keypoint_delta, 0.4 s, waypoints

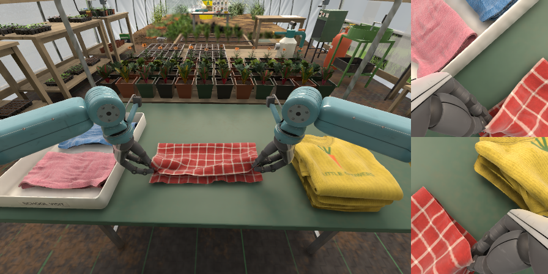R 155 401 343, -65 76 3, 76 65 2, 0, tips 14 41 125, 21 48 125, 5 45 123. L -163 400 342, 65 76 3, 76 -65 -2, 0, tips 12 -46 124, 22 -47 125, 2 -49 125. Base. Head 0 40. Camera 451, 0 64 77, 100 0 0

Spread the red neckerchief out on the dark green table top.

R510507487496496501503502501t505533483i497478488m500493496 L509507486500500502500500502t507469484i496520490m503510495 B500500500
